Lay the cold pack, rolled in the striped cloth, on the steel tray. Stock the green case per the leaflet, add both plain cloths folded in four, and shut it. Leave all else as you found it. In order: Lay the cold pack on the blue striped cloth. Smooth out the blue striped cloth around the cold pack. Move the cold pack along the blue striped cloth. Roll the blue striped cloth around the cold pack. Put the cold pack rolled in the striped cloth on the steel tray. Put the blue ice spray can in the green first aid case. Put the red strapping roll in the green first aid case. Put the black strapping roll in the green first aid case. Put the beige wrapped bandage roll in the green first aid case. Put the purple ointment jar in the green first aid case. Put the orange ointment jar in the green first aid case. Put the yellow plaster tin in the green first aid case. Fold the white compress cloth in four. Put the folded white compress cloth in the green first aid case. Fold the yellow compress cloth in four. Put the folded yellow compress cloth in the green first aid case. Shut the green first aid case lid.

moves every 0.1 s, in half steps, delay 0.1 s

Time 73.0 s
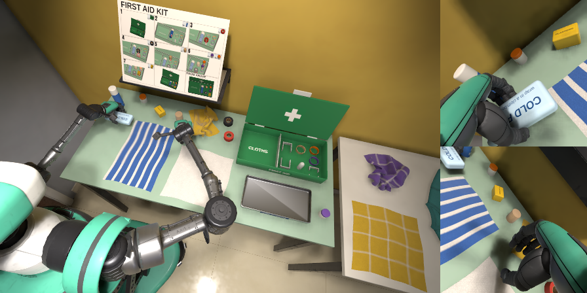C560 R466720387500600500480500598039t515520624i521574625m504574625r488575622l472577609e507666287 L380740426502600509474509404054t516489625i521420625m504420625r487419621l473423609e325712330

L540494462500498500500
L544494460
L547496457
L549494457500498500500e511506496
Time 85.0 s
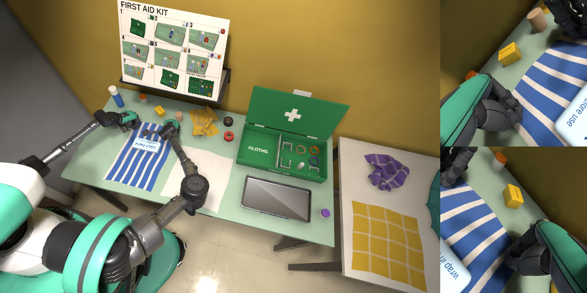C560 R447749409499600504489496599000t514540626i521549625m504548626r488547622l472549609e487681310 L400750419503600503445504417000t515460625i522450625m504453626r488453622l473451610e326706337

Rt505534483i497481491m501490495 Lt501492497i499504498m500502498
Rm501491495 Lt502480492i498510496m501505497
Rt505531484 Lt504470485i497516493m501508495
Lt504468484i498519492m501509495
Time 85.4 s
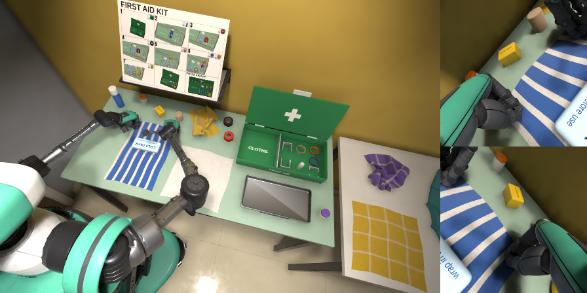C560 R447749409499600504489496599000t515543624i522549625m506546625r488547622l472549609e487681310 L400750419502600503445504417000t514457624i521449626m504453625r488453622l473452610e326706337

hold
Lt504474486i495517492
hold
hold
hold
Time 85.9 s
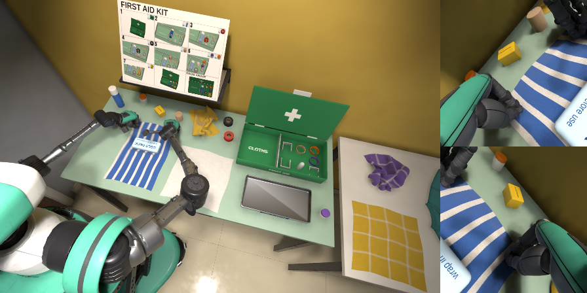C560 R447749409499600504489496599000t515544624i522549625m506546625r488547622l472549609e487681310 L400750419502600503445504417000t513451623i522452625m503455624r488453622l473452610e326706337

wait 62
R503498497500498500500t504530484i497482491 L500500500498502501500
R508486491t503519491i499494497m498500498r499508502l497507502 L501492497499506503500t504487493i498507497m501499499r500496501l497493502
R516464484500498500500t500487501i500517503m498521503r498528503l495525503 L503478495501512502500t502518503i500484503m500478504r497472504l497479503
R524448475499498498500t500462502i500540501m499543501r498539501l498538500 L506468492500516500500t501540504i500460502m499454503r499458502l498462500
R526450470499496498500t500454501m500543500r500534499l501535496 L510474491500522500500t500547503i500458500m498456502r500463499l501463496
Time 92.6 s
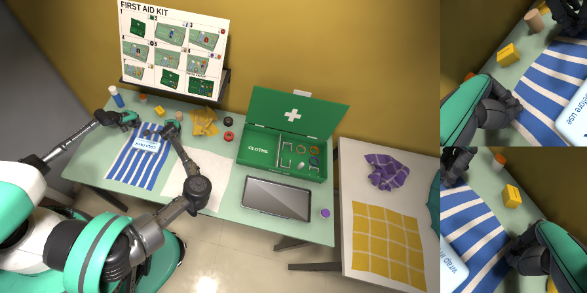C560 R449746408499600504488496599000t515545623i523553626m504551626r486557624l469557612e490679308 L400748418501600503441503419000t514452622i523448626m503451624r487446624l470444612e326706337

R527458468498494501500t500465499i499528497r502519498l503520496 L510488491503528501500t500536499i498471498m502476498r502480497
R527466468498494501500i499512498m500511498r502511498l503509497 L512498492503530501500i498487497m502490497r502491497l502487496
R527470468498496501500r501507498l502508497 L512500492503532501500r501494498l502494498
R527472466498496501500 L516500491503532501500
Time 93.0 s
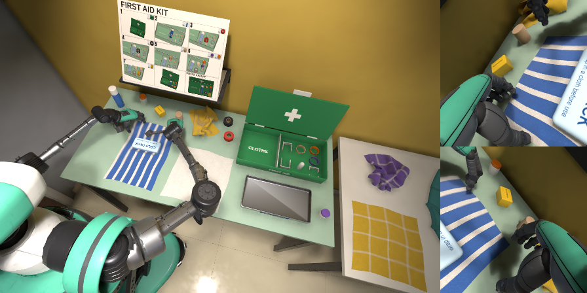C560 R455736400500600504484497599079t515500624i521594626m504594626r487592623l471592608e499674299 L403745416501600504425504434077t515499624i521407626m504408626r488408622l471405607e325703339

R526470464498494501500r500502499 L516500491503532501500
R525472462497494499500 L520500489502532499500
R525474462497494499500 L520500489503532501500
R527478460498494501500 L522498491503532501500
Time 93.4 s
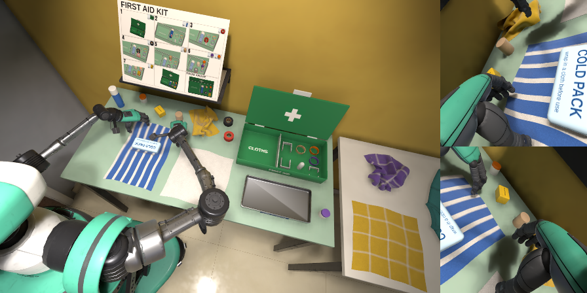C560 R461730393500600503480498598081t515499624i521595626m504595626r487596621l472596606e504671291 L406745414502600506411504454080t515501624i521405625m504406625r488405621l473404606e327702341

R527480460498494501500 L522500491503532501500
R526482458e520478460 L524500490503532501500
R526482458498496501500 L525500487503532501500
R527486455498494501500 L528498489503532501500
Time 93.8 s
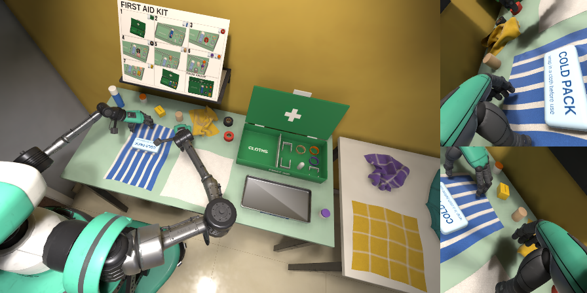C560 R466726385500600502477498597081t515499624i521595626m504595626r487596621l472597606e508668284 L411745413502600507404504474080t515501624i521405625m504406625r488405621l473404606e331700343

R527488455497494499500 L530500488503532501500
R529492453497494499500 L530500490503532501500
R527494453498494501500 L530500490503530501500
R520496464498496501500 L525500492501522502500
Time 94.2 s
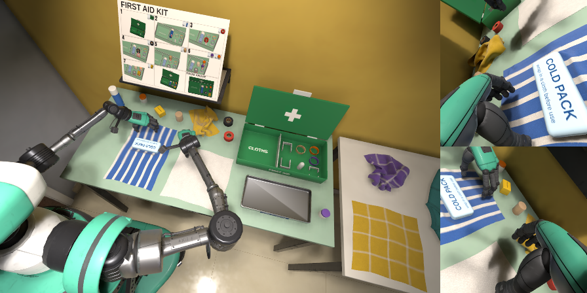C560 R472723375501600501473499596081t515499624i521595626m504595626r487596621l472597606e511665274 L417745410503600508400503498080t515501624i521405625m504406625r488405621l473404606e338696345

R511498477 L515500495500514500500
R505500490 L506500498500508500500
hold
hold
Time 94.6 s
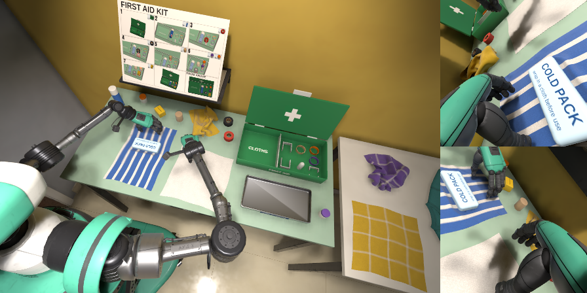C560 R475723370500600500472500596081t515499624i521595626m504595626r487596621l472597606e513663268 L421745409503600508401502511080t515501624i521405625m504406625r488405621l473404606e344693346

hold
B506500500
B514500500
L501502504 B521500500
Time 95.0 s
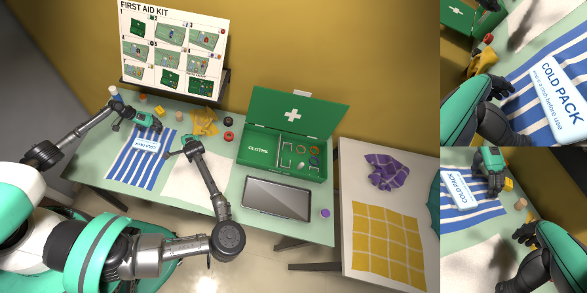C560 R475722371500600501472499596081t515499624i521595626m504595626r487596621l472597606e513663271 L421744411503600509401503511080t515501624i521405625m504406625r488405621l473404606e344693349

B522500500
B518500500
B509500500
hold
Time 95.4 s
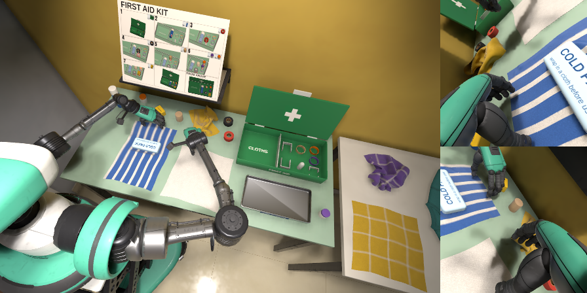C560 R477724381500600500472501596081t515499624i521595626m504595626r487596621l472597606e515663278 L423746420503600508401502510080t515501624i521405625m504406625r488405621l473404606e346693356

hold
hold
hold
hold
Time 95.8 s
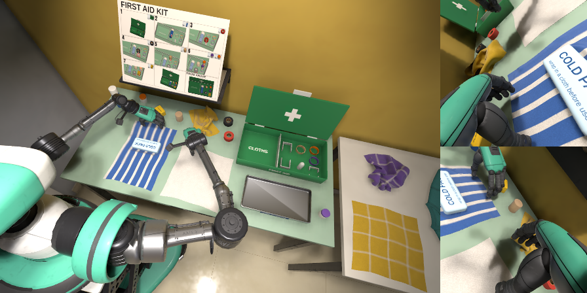C560 R477723379500600500472500596081t515499624i521595626m504595626r487596621l472597606e515663278 L423745418503600509401502510080t515501624i521405625m504406625r488405621l473404606e346693356

hold
hold
hold
L500504500
